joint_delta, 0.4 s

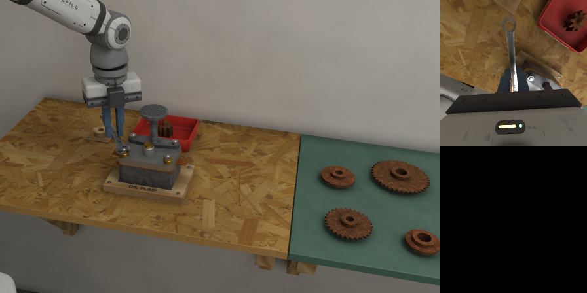R joints 15 13 113 0 54 -60, 491 -120 102, 0 0 -100, 70 -72 0, 13. Torso joints 358. Camera -359 -632 685, 81 26 -53, 34 -94 6

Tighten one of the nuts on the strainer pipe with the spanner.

R486501494502506510487
